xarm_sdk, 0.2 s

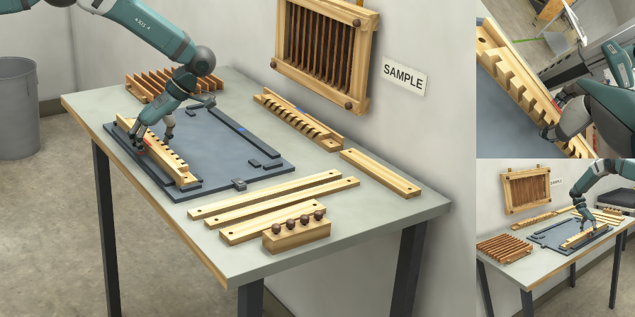R 485 -294 30, 7 24 -97, -96 28 0, 52, tips 15 13 124, 21 80 125, 4 80 125. Base. Camera -466 -1465 763, 65 61 -46, 69 -73 1
arm.set_servo_cartesian([484.9, -294.3, 30.3, -179.9, 14.3, -106.5])
arm.set_gripper_position(461)
arm.move_thumb(15.2, 13.1, 124.3)
arm.move_index(21.0, 79.9, 124.9)
arm.move_middle(4.3, 80.4, 124.8)
base.move(0.0, 0.0, 0.0)

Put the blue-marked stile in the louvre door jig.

arm.set_servo_cartesian([485.0, -294.3, 40.8, -179.9, 14.3, -106.5])
arm.set_gripper_position(460)
arm.move_thumb(15.1, 13.5, 124.3)
arm.move_index(20.9, 80.7, 124.9)
arm.move_middle(4.3, 81.0, 124.8)
base.move(0.1, 0.0, 0.0)
